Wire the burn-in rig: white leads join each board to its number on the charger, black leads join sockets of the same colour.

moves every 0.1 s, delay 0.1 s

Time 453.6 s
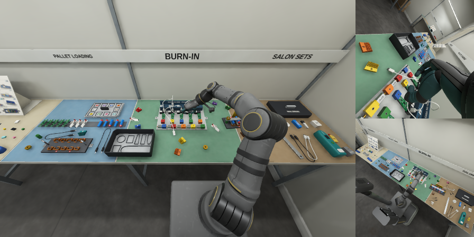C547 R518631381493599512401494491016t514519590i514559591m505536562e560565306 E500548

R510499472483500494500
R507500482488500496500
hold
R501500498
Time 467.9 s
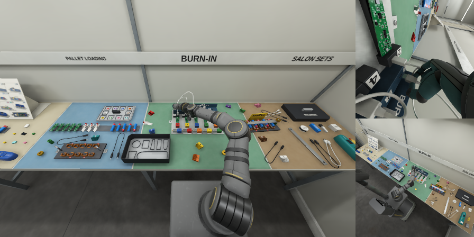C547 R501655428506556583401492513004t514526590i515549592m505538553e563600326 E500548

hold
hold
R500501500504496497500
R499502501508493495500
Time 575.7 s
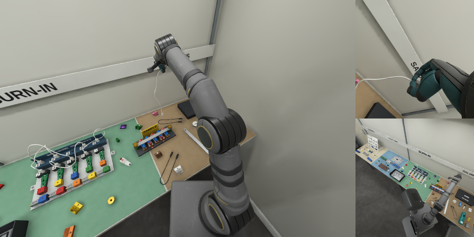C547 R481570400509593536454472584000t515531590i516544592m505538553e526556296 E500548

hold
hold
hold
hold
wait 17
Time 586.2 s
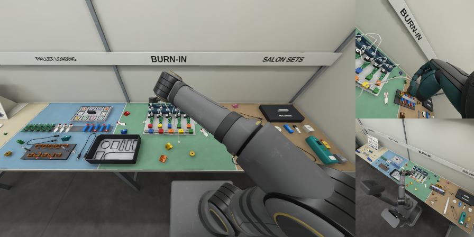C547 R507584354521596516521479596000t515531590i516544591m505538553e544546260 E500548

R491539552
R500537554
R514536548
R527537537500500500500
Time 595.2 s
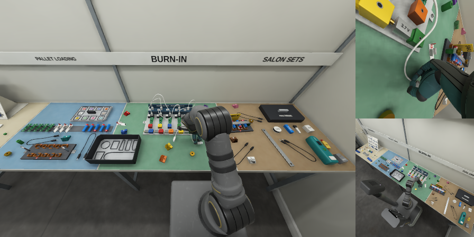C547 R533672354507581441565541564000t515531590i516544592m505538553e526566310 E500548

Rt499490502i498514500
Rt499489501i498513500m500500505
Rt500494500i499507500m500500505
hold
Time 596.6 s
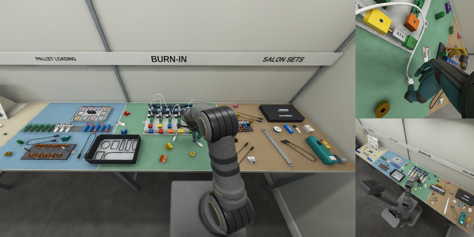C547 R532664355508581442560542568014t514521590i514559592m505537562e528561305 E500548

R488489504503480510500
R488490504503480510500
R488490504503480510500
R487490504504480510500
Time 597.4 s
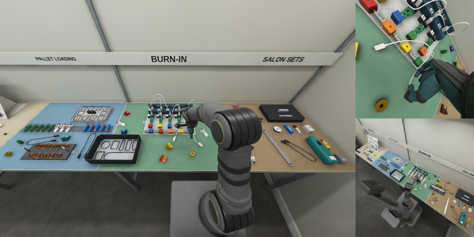C547 R522656358514588455510544589014t514521590i514558592m505537562e534555297 E500548

R487492505503480511500
R487492504503480510500
R487493504504480510500
R487493504504480510500
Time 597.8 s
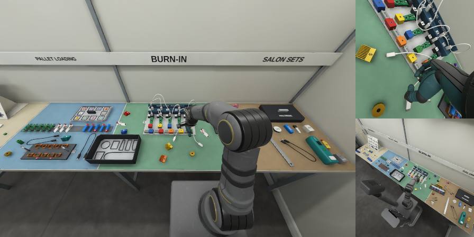C547 R517654360513591462482540590014t514521590i514558592m505537562e538553295 E500548

R487493504503480510500
R487493505503479510500
R487493505503479510500
R487493505503480511500
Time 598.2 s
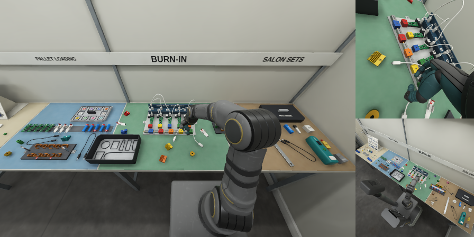C547 R512651361511594469456533584014t514521590i514558592m505537562e542553295 E500548

R487493504503480511500
R487494505503480511500
R486495505504479510500
R486495505504480510500
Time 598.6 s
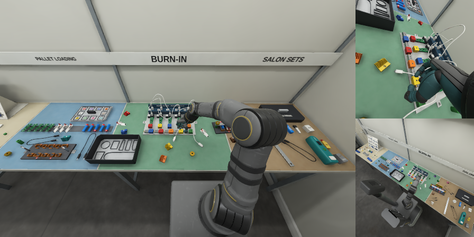C547 R507649363505597474433522571014t514521590i514558592m505537562e548555298 E500548

R486495505504480510500
R486496505503480510500
R486499505503479510500
R487504505503482509500
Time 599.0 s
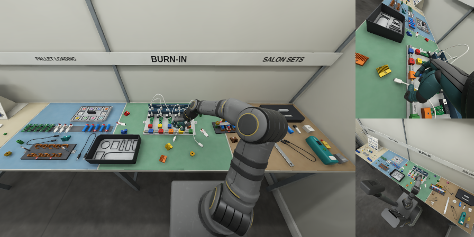C547 R502647365499598480415510552014t514521590i514558592m505537562e553559302 E500548

R489514504502487507500
R492522503501492505500
R495523501
R499518500
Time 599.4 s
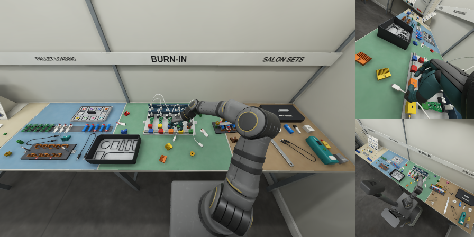C547 R497651367494598482407501536014t514521590i514558592m505537562e557566309 E500548

R500510500
hold
R501501500
R501500500
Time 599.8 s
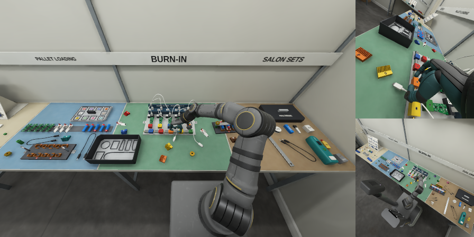C547 R497656367493598482406500535014t514521590i514558592m505537562e558569312 E500548

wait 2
R500508498503501499500
R499517497506502498500
R498527495508503497500
R497532494507503497500
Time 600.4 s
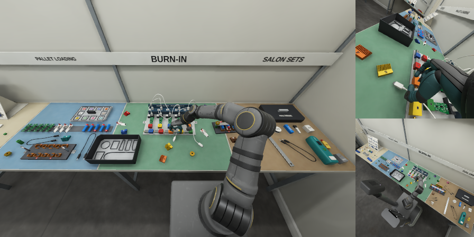C547 R497659366494599485407500536014t514521590i514558592m505537562e558569312 E500548

R498532495505502498500
R499528497
R500521498
R499514499
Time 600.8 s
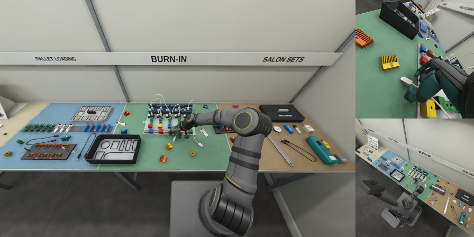C547 R496670365497600491408500538014t514521590i514558592m505537562e559573314 E500548

hold
R500502500
hold
hold
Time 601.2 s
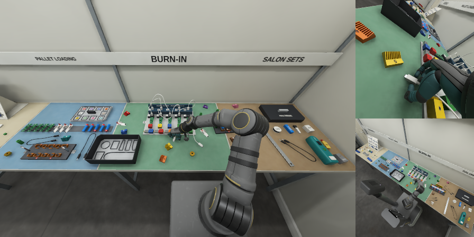C547 R496674365497600492408500538014t514521590i514558592m505537562e559575316 E500548

R501499501500501500500t500505500i500495500
R502499501
Ri500495500
Ri500495500
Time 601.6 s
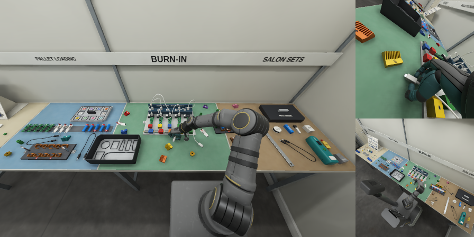C547 R496674365497600492408500539009t514524590i515554592m505537562e559575316 E500548

Rt500501500i500495500
Rt500502500i501495500
Rt500503500
Rt501501499i501497498
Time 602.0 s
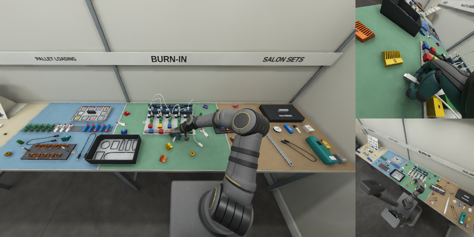C547 R496674365497600492408500539004t514526591i515549592m505537562e559575316 E500548

Rt501507496i501492495m500500497
R500498500t502513493i503487491
R500490500t502514493
R500480500501500500500t502515493i503486492m500500497
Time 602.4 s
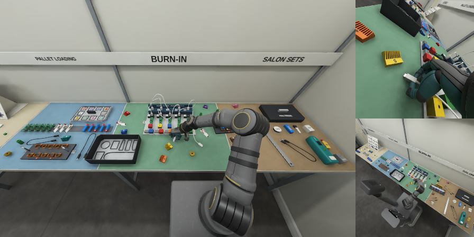C547 R496674365497600492408500539002t515527590i515547591m506537560e559575316 E500548

R500466500505498499500i503487493
R501456500509495498500m500500497
R503448503513492497500m500500497
R506446510515491497500
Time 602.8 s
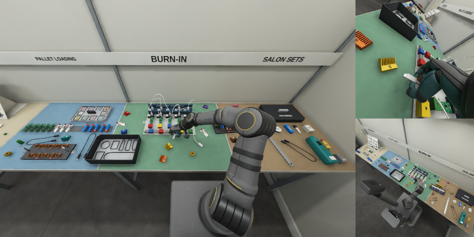C547 R496663365498600497407499537002t515528590i515547591m506537557e559568310 E500548

R512452523517491497500
R518462535517491497500m500500498
R523474545517490496500
R525484550517490496500
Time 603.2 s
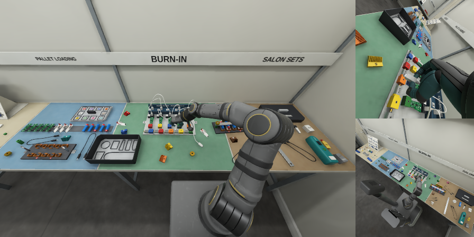C547 R500646372501599517403497526002t515528590i515547591m506537555e560561302 E500548

R527490553517491496500
R527493554517491497500
R527496553518491497500
R527501553518491497500
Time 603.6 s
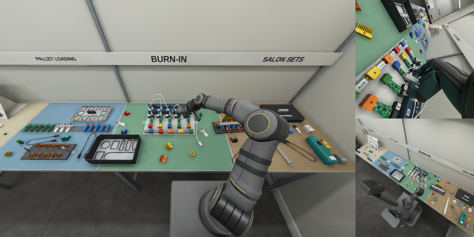C547 R509641391502593537401497513001t515528590i515547591m506537553e564568307 E500548

R526511550516492497500
R524521546513494497500
R518532537508496498500
R513537527
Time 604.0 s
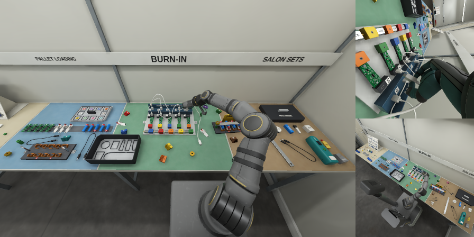C547 R518644410501584554400499502001t515528590i515547591m506537553e568580316 E500548

R508535516
R505529508
R502520502
R500514500
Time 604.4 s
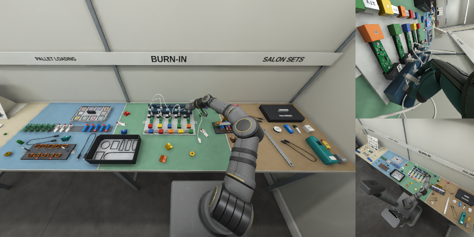C547 R521656417500582557400500501001t515528590i515547591m506537553e567592321 E500548

R500507500
hold
hold
R500500500
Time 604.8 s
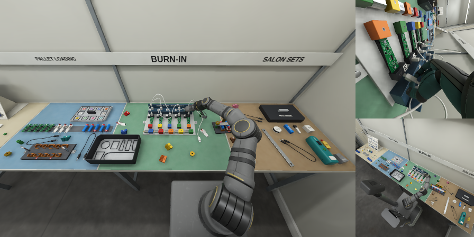C547 R522660418501582557400500501001t515528590i515547591m506537553e567594322 E500548

hold
hold
hold
hold
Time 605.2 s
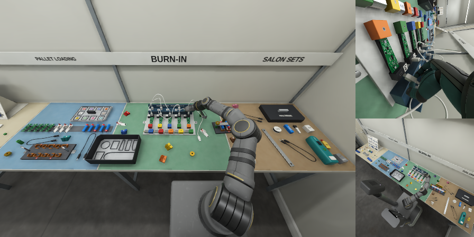C547 R521660418501582557400500501001t515528590i515547591m506537553e567594322 E500548

R500499499
hold
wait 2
R500499498507500500500
R499499496514499500500
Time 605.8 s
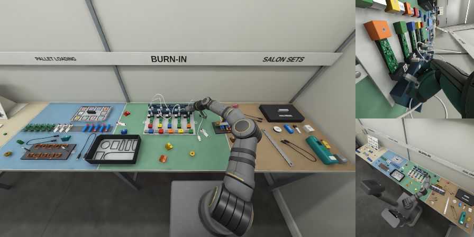C547 R521660418501582557400500501001t515528590i515547591m506537553e567594322 E500548

R500499495519499499500
R499499495520499499500t501513493m500501499
R499499495520500499500
R499500495520500500500
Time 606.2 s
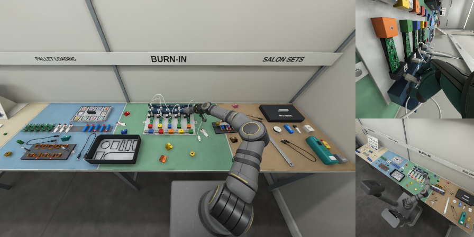C547 R521660417501570572400501500002t515528590i515547591m506537553e575595318 E500548

R499500495520499500500
R499500495519499500500
R500500497514500499500
R500501498
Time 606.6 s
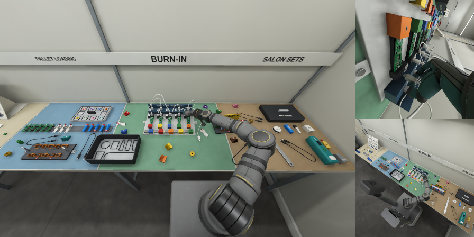C547 R520659415500550586400501500002t515528590i515547591m506538553e584604314 E500548

R500502500502500500500
hold
hold
hold
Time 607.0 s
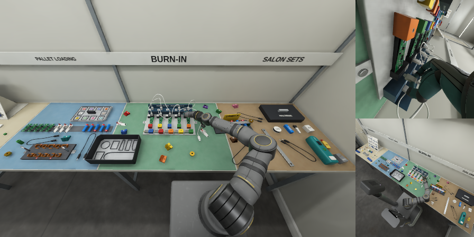C547 R520659415501545589400502500002t515528590i515547591m506538553e585608312 E500548

R501500499499500500500i502488493
R501501499498500500500t501512493
R501501499
hold
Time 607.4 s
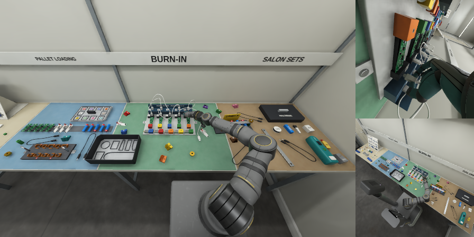C547 R521660415501546589400502500002t515528590i517547592m506538553e585608312 E500548

R501502500499501500500
R501503500500502501500t502512494i500489494
R501503500500503502500
R501503500500505503500
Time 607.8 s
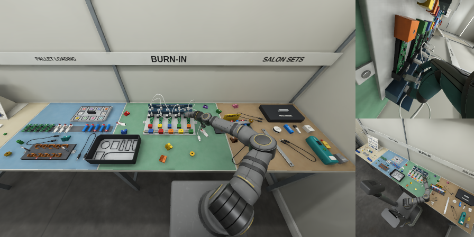C547 R521660415501547588400501501002t514528590i517547592m506538553e585607313 E500548

R501504500500506503500
R500505500500506503500
R501505500500505502500
R501506500499505502500
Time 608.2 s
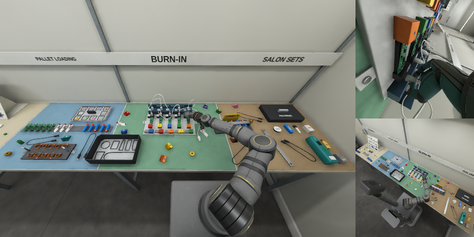C547 R521661415505546588400498507002t513528590i516547592m506538553e585608313 E500548

hold
R501505500500502501500
hold
hold
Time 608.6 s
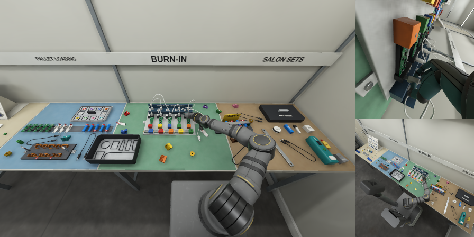C547 R521662415508547588401496512002t512528589i516547592m506538553e585608313 E500548

Rt505511495
Rt505513494i502487492
R501501500t506516492i503484490
R500500500t506516491i503484489
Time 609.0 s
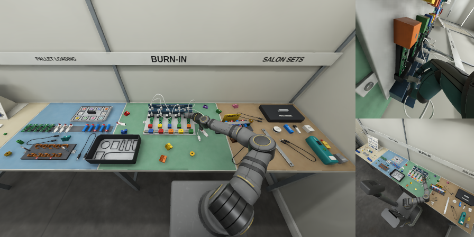C547 R521662415509546588401496512002t512528589i516547592m506538553e585609313 E500548

R500499500t506518490i504483489
R499499501
R498500501500500501500
R498500500500500502500
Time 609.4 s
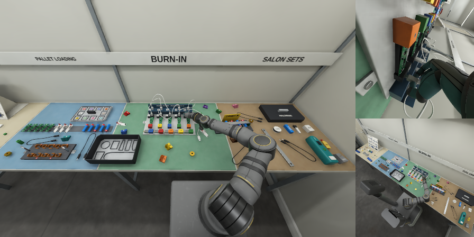C547 R521661415509547588401496512001t515529589i515547592m506538553e585608313 E500548

R498501500500500503500
R500501500500500504500
R500503500500500504500t503517491
R500503500500500504500
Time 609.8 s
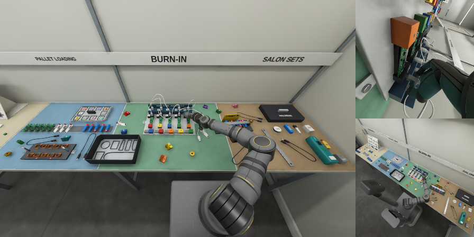C547 R521662415507547588401493512001t515529589i515547592m506538553e586610312 E500548

R500504500500500503500
R501504500500500503500
hold
hold
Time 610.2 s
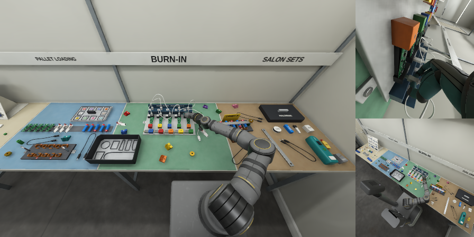C547 R521662415505547588401488512001t514529589i515548592m506538553e587614312 E500548

hold
R500501501
R500500501
R500498501500499499500
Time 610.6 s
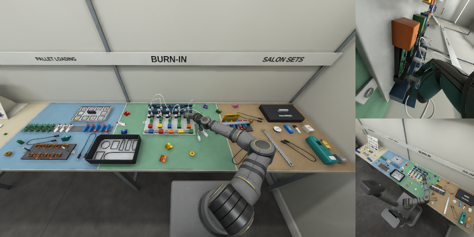C547 R521662415505547588402488512001t513529589i515548592m506538553e587614311 E500548

R501497500500500498500
R501497501500500496500
R501498501500500495500
R501499501
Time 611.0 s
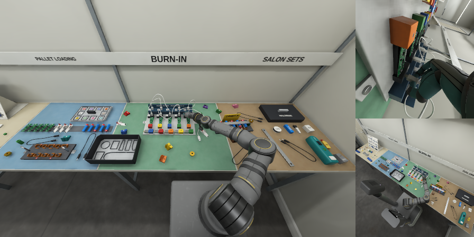C547 R521661415506547588401490512001t515529589i515547592m506538553e587612311 E500548

Rt503516492i504482487
hold
R500500500
hold
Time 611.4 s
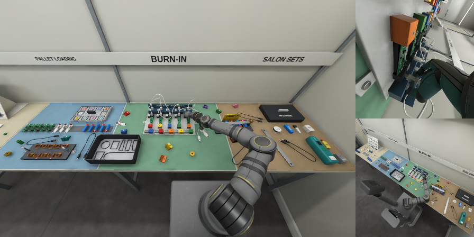C547 R522661415507547588401493512001t515529589i516547592m506538553e586610312 E500548

hold
R500500500500493500500
R500500500500487500500
R501500500500487500500
R502501500
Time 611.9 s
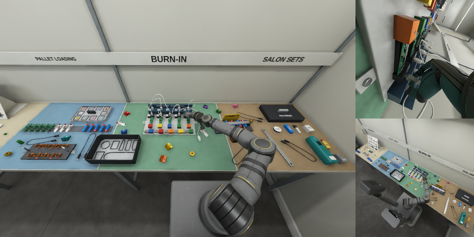C547 R521661415499547588400493503001t515529589i516547592m506538553e586612312 E500548

R501502500
R500502501500500501500
R500502500500501501500
R500503500500502502500
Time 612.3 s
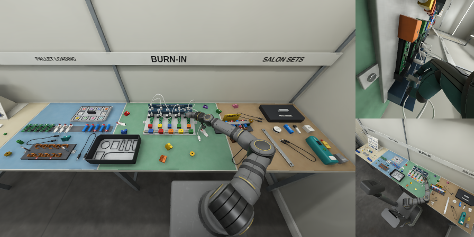C547 R521662415495547588400493499001t515529589i516547592m506538553e587615311 E500548

R501504500500503502500
R501505501500504502500
hold
Rt505516493i504482486
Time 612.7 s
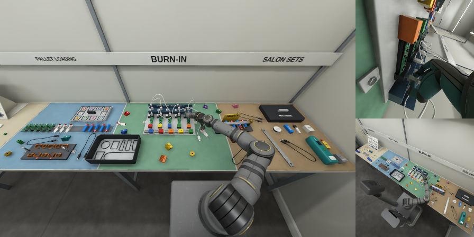C547 R521662416498547588400490502001t514529589i516547592m506538553e587617311 E500548

R500504500
hold
hold
R501503499
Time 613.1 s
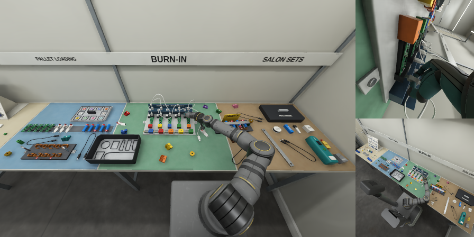C547 R521662416498547588401490503001t514529589i515547592m506538553e587616311 E500548

R501503498
R501502497
hold
R500502498
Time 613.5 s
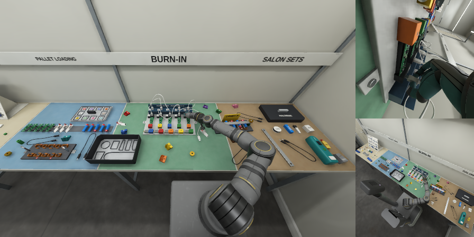C547 R521662415498547588401490503001t514529589i515547592m506538553e587616311 E500548

R500501498
R501500499
R501498499
R500497500
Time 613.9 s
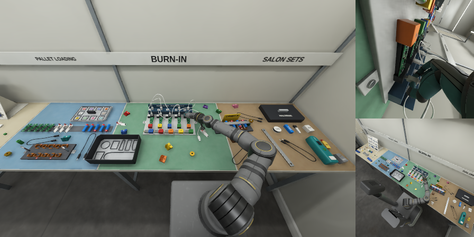C547 R521661414498547588401490503001t514528590i516547592m506538553e588616310 E500548

R499496501
R499497502
R500498502
R500499502
